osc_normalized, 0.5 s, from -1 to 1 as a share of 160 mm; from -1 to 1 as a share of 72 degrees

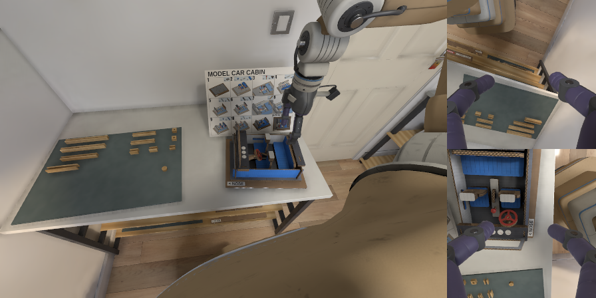R 290 -386 282, 0 -1 -100, -84 54 -1, 59, tips 0 -38 146, 0 37 146. L 179 297 503, 0 1 -100, 4 100 1, 60, tips 0 39 146, 0 -38 146. Base. Head -31 52. Camera 79 -40 652, 53 -32 -78, -52 -85 0

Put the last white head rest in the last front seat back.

done
